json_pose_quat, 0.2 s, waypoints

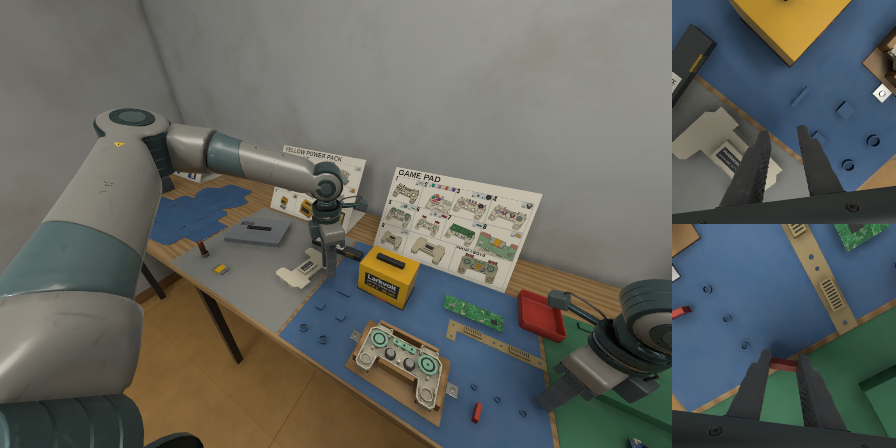R 445 -285 37, 0 0 -100, 67 -75 0, 31. L 548 222 91, 0 -1 -100, -77 -64 1, 33. Base. Camera 137 33 546, 77 31 -56, 38 -93 0
{"right": {"position": [0.445, -0.285, 0.037], "rotation": [0.002, -0.934, -0.356, -0.001], "gripper": 0.031}, "left": {"position": [0.548, 0.222, 0.091], "rotation": [0.004, 0.906, -0.424, 0.000], "gripper": 0.033}, "base": [0.000, 0.000, 0.000]}

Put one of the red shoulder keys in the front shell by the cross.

{"right": {"position": [0.446, -0.256, 0.073], "rotation": [0.002, -0.962, -0.274, -0.001], "gripper": 0.029}, "left": {"position": [0.600, 0.266, 0.091], "rotation": [-0.003, 0.945, -0.327, 0.000]}}
